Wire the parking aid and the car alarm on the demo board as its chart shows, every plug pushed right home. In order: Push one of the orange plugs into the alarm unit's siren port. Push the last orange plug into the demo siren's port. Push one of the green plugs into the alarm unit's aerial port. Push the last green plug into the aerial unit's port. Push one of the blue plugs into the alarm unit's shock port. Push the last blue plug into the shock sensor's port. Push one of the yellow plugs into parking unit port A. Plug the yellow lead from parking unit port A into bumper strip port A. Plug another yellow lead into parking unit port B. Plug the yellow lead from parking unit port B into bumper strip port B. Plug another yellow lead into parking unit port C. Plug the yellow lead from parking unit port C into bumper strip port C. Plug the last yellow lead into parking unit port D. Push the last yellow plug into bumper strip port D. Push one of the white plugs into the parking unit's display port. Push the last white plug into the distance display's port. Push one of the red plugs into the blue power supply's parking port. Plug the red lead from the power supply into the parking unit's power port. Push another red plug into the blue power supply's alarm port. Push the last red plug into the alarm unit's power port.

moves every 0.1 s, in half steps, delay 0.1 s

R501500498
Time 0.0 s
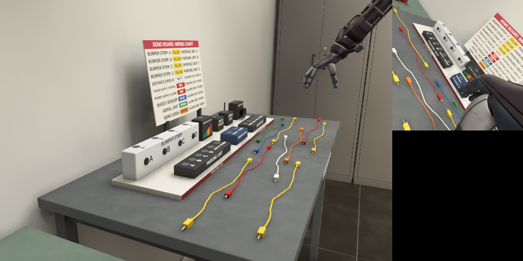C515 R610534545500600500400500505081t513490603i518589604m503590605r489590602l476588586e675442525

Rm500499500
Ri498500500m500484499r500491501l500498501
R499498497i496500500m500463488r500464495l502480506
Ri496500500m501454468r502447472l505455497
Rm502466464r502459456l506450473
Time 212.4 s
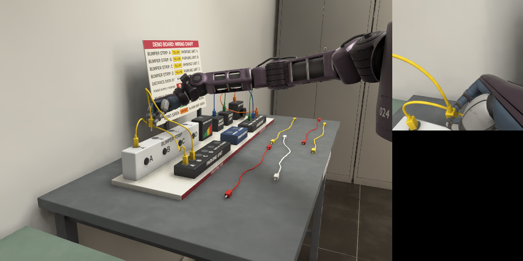C515 R464555504466564431410500544003t512527605i513547606m505538552r491536547l481535543e565520507

hold
hold
R503500497
R505502497
R507504498501500498500
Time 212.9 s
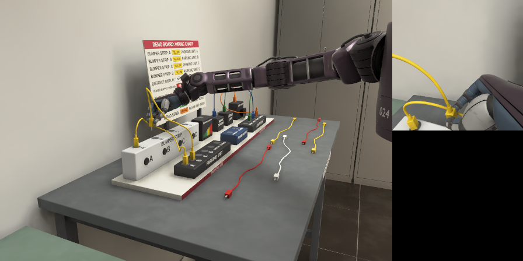C515 R465555504466564431410500544003t512527605i513547606m505538552r491536547l481535543e565520507

R507506498
R507506498
R507506498
R509506499501500498500
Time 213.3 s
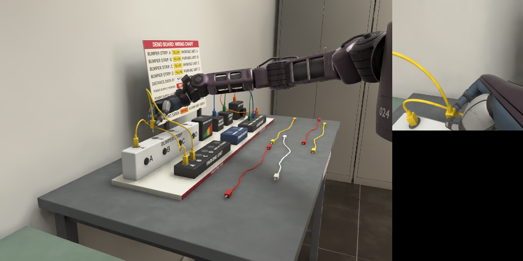C515 R466557504467564431410500544003t512527605i513547606m505538552r491536547l481535543e566520508

R508506501
R506506500
R503508499
R501510496
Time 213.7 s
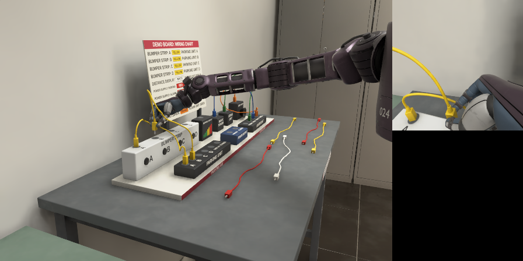C515 R467558504467565431410501544003t512527605i513547606m505538552r491536547l481535543e567521508

R501510496
R501510498
R501508498
R501506496
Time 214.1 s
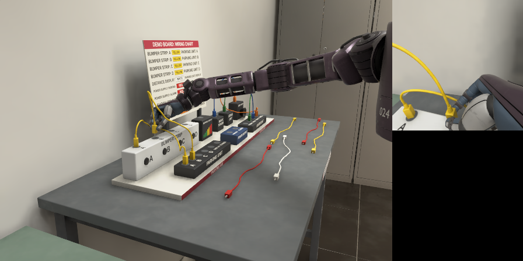C515 R467561504467565431410501544003t512527605i513547606m505538552r491536547l481535543e566522507

R503506497
R503506499
hold
hold
